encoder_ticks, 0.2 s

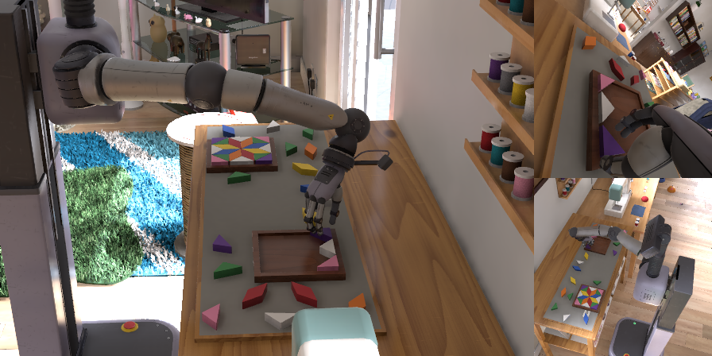R joints 100 27 39 41 -71 -97 138, 551 -360 48, -1 0 -100, -69 -72 0, 36, tips 13 15 104, 20 63 105, 5 64 106, -8 34 54. Torso joints 716. Base. Camera 377 -1762 839, 4 90 -44, 100 -5 -1
3185,2353,2488,2516,1235,947,3623,36,13,15,104,20,63,105,5,64,106,-8,34,54,716,0,0,2048

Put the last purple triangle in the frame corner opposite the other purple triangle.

3274,2449,2497,2708,1210,930,3734,37,13,15,104,20,64,105,5,64,106,-8,34,55,715,0,0,2048
